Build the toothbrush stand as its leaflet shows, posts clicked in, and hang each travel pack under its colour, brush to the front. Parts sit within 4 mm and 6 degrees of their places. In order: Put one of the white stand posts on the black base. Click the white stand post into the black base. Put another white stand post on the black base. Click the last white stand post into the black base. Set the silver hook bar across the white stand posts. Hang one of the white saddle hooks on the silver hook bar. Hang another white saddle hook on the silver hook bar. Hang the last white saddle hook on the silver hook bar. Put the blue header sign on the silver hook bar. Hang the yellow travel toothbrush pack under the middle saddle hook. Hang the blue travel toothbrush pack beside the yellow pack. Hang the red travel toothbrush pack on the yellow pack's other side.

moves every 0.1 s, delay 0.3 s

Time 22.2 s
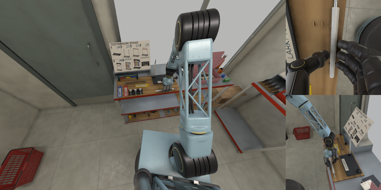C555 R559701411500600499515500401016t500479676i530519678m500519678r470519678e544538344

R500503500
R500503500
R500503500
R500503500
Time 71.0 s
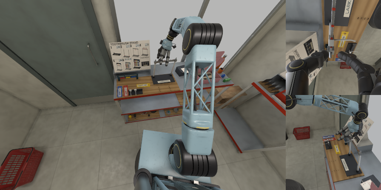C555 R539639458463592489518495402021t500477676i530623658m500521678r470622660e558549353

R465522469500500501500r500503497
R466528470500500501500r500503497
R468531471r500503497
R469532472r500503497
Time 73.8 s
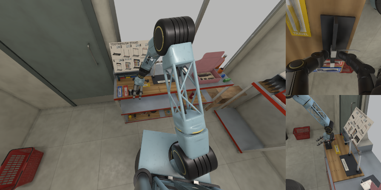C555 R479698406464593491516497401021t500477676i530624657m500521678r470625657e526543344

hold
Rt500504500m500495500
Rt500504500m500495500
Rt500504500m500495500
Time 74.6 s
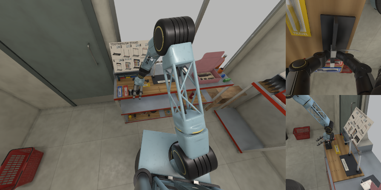C555 R479698406464593491516497401010t500482676i530624657m500515679r470625657e526543344

Ri500492506r500492506
Ri500492506r500492506
Ri500492505m500476488r500492506
Ri500492505r500492505
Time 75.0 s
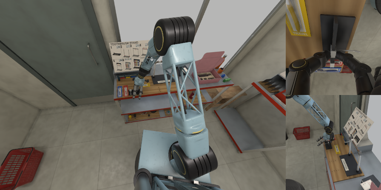C555 R479698406464593491516497401007t500483675i530618662m500513677r470619662e526543344

Ri500492505r500492505
R500499500i500493504r500492505
R500494500i500493504r500492505
R500489500i500493504r500492504
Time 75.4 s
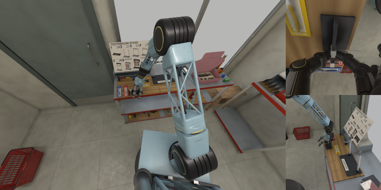C555 R479698406464593491516497401007t500483675i530607669m500513677r470608670e526543344

R500487500
R501487500i500494503
R503483502r500496502
R507477504500499500500
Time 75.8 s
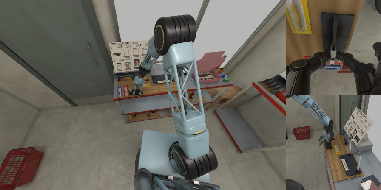C555 R479695406464593492516497401007t500483675i530600673m500513677r470599674e526541343

R516470510
R526464516
R532462520499499501500
R535464522
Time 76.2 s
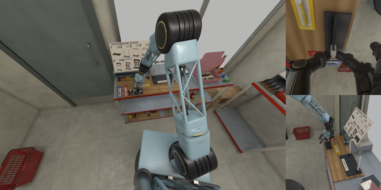C555 R481686408464593491517497401007t500483675i530595676m500513677r470595676e527537339

R537467524
R537469524499500501500
R539470524499499501500
R540471525499499500500
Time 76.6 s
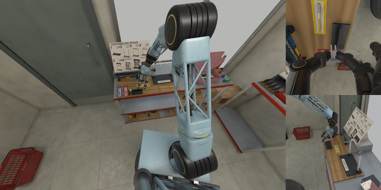C555 R495670417464593491517497402007t500483675i530595676m500513677r470594677e534532335

R539472526e519504508
R539474527
R540475528
R540477528
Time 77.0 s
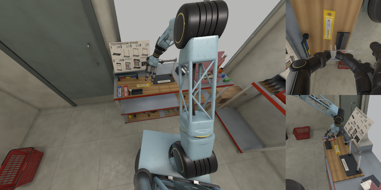C555 R512657427463592489518496402007t500483675i530595676m500513677r470594677e541532336

R540478529
R540480531
R540482532
R539485533
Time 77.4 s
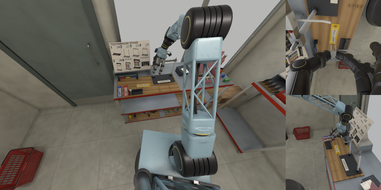C555 R530646440464592489518495402007t500483675i530595676m500513677r470594677e549535341

R538490533
R535496531501500499500
R525505523
R514510514
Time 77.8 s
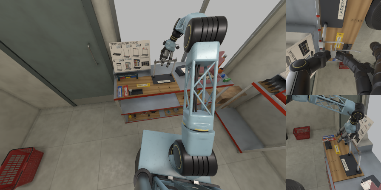C555 R548638454463592489518495402007t500483675i530595676m500513677r470594677e556544349

R506508506
hold
hold
hold
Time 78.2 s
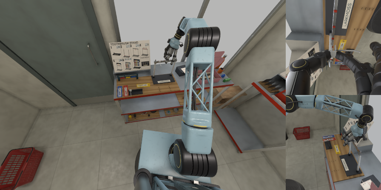C555 R557641462464593489518495402007t500483675i530595676m500513677r470594677e562555358

R501504501501501497500
R502508501502502494500
R501510500502502493500
R500510500502501493500
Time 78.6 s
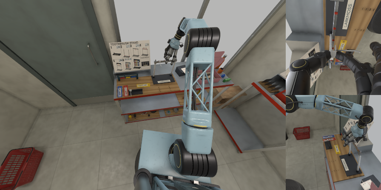C555 R558641463465593490518496402007t500483675i530595676m500513677r470594677e562555358

R500512500502500493500
R498512500501500494500
R497508499
R497504499500500501500
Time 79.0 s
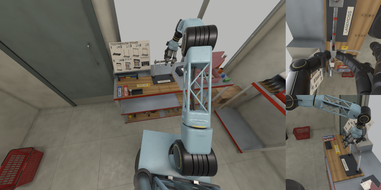C555 R559645463474596493515497401007t500483675i530595676m500513677r470594677e558553357

R499501499499500507500
R501501499499500511500
R503502500499500510500
R503501500499500506500
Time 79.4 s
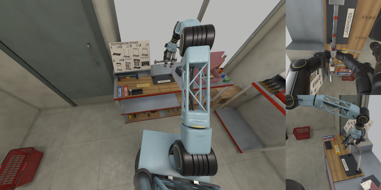C555 R557648463473596493515497401007t500483675i530595676m500513677r470594677e557553357

R501500500499499503500
hold
hold
hold
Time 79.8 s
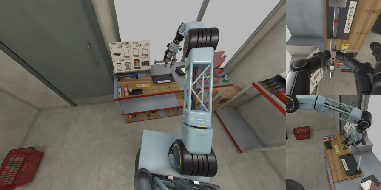C555 R558649463464593491516497401007t500483675i530595676m500513677r470594677e562556358

hold
Rt500512495m500482492
Rt500504499m500494498
Rt500499500m500501500
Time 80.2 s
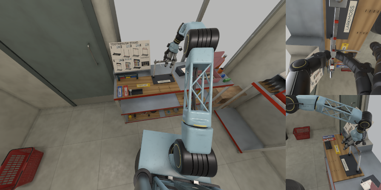C555 R558649463464593491516497401007t500483675i530595676m500513677r470594677e562556358

hold
Rt500499500
Rm500500499
Rt500497500m500502500
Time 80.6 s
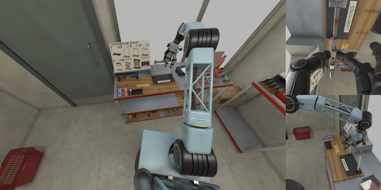C555 R558649463464593491516497401010t500482676i530595676m500515678r470594677e562556358

Rt500494500i500510495m500506500r500510495
Rt500493500i500516491m500507500r500517491
Rt500497500i500517490m500505500r500521487
R500498500t500500501i500515490m500501500r500519487
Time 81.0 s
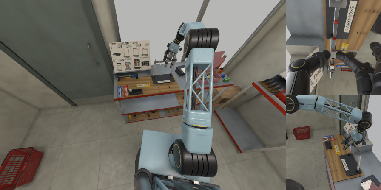C555 R558649463464593491516497401015t500479676i530597675m500517678r470596676e562556358

R500488499t500501500i500512492r500513490
R498478497t500501500i500509493r500509493
R491476491i500507494
R483481485i500505496r500504496
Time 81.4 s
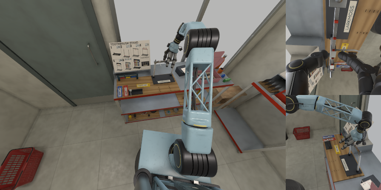C555 R558647462464593491516497401022t500476676i530617663m500521678r470621661e562555358

R472490477500499501500
R464498471501499501500r500503497
R461506469501499500500r500503497
R459511470
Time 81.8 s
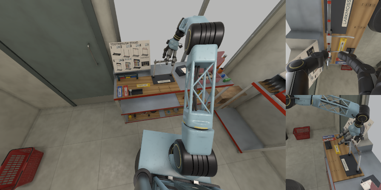C555 R550639456463593492517498401021t500476676i530625657m500521678r470622660e558546351

R460517473
R460520475500499500500
R460522475r500503497
R461524476
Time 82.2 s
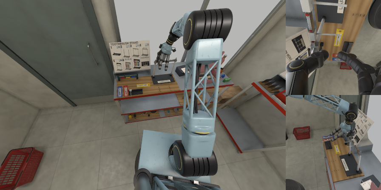C555 R533644443463593492518499402021t500476676i530625657m500521678r470621660e550536342

R461525478
R461527478r500503497
R461528479
R462528479r500503497
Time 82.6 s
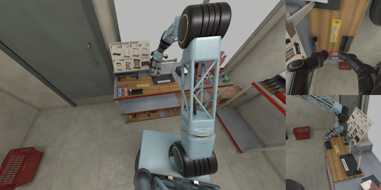C555 R517653434463593492518499402021t500476676i530625657m500521678r470620661e545533338

R461527479r500503497
R461527479r500506494
R461527479500501500500e486504502
R461527478
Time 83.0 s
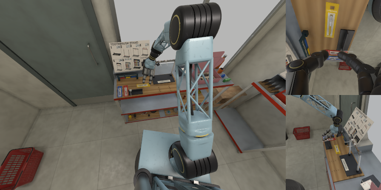C555 R500666425463593492519499402021t500476676i530625657m500521678r470618663e538533337

R462526478499501500500
R461526477499501500500
R464526478500501500500
R470524480500501500500e474508498
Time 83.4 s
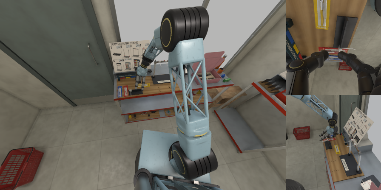C555 R481679414463593492517498402021t500476676i530625657m500521678r470619662e529536338

R480520486500501500500e477508499
R488517492r500503497
R497509497
Rr500503497
